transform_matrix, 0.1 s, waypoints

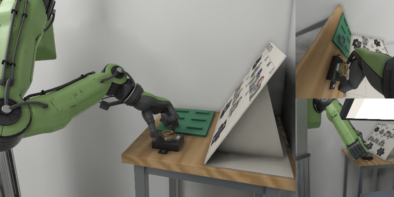R 379 -333 33, 25 -58 -78, 92 40 0, 29, tips 16 17 107, 16 77 107, 6 44 74, -10 41 66. Base. Camera 58 -939 331, 38 89 -27, 92 -40 -3
matrix: -0.313 0.916 0.251 0.379 0.712 0.401 -0.577 -0.333 -0.629 -0.002 -0.777 0.033; gripper: 0.029; thumb: 0.016 0.017 0.107; index: 0.016 0.077 0.107; middle: 0.006 0.044 0.074; ring: -0.010 0.041 0.066
base: 0.000 0.000 0.000

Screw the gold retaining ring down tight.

matrix: -0.389 0.857 0.339 0.380 0.645 0.516 -0.563 -0.333 -0.658 0.000 -0.753 0.031; gripper: 0.030; thumb: 0.015 0.017 0.107; index: 0.016 0.078 0.107; ring: -0.010 0.040 0.066
